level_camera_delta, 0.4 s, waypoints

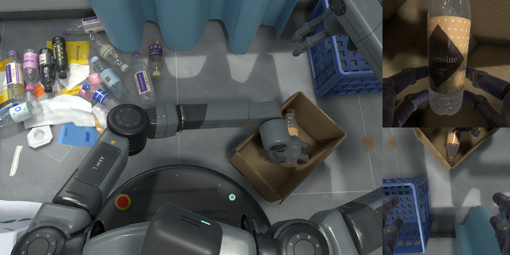R 392 875 474, 0 100 0, -100 0 -4, 151, tips 22 -87 176, 22 87 176, -22 87 176, -22 -87 176. L 352 1186 201, 40 91 -6, 91 -41 -9, 53, tips 22 36 175, 22 -36 176, -22 -37 175, -22 36 175. Camera 1291, 0 97 25, 100 0 0

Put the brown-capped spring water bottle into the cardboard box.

R500500500t500500500i500500500m500500500r500500500 L500550500500500499486t500493498i500510498m500511498r500489498
